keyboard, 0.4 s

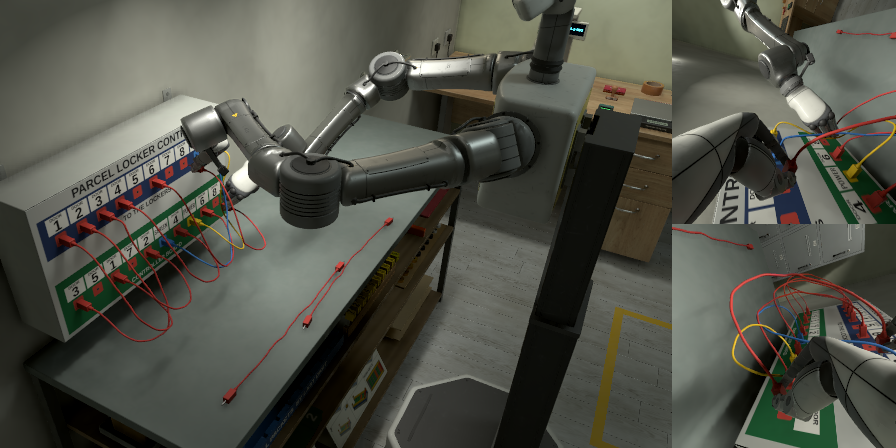R -258 851 1349, -57 78 27, -46 -3 -89, 2, tips 17 38 134, 17 65 135, 7 49 68, -11 46 60. L -305 684 1257, -55 77 31, -46 2 -89, 2, tips 16 -37 134, 18 -63 136, 7 -48 68, -11 -47 60. Base. Camera 1028, 2 56 83, 100 -3 0

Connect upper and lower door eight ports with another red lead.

R> d1 f1 w2 x2 L> d1 f1 w1 x2
